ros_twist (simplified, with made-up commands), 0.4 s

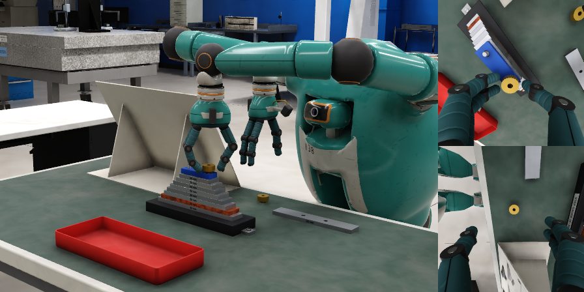R 317 -48 123, -1 0 -100, 98 18 -1, 112, tips 0 -66 149, 12 64 150, -12 64 150. L 527 1 135, 1 -1 -100, -86 51 -1, 35, tips 0 26 146, 12 -25 146, -12 -25 146. Base. Camera 1454 1155 499, -62 -75 -21, -77 64 1

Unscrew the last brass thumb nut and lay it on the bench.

right_twist: {linear: {x: 0.000, y: 0.000, z: 0.000}, angular: {x: 0.00, y: 0.00, z: 0.00}}
right_gripper: {position: 0.126}
right_thumb: {thumb_x: 0.000, thumb_y: 0.001, thumb_z: -0.002}
right_index: {index_x: 0.000, index_y: 0.000, index_z: -0.001}
right_middle: {middle_x: 0.000, middle_y: -0.001, middle_z: -0.001}
left_twist: {linear: {x: 0.000, y: 0.000, z: 0.000}, angular: {x: 0.00, y: 0.00, z: 0.00}}
left_gripper: {position: 0.033}
left_thumb: {thumb_x: 0.000, thumb_y: -0.005, thumb_z: 0.000}
left_index: {index_x: 0.000, index_y: 0.007, index_z: 0.001}
left_middle: {middle_x: 0.000, middle_y: 0.007, middle_z: 0.001}
cmd_vel: {linear: {x: 0.000, y: 0.000}, angular: {z: 0.000}}
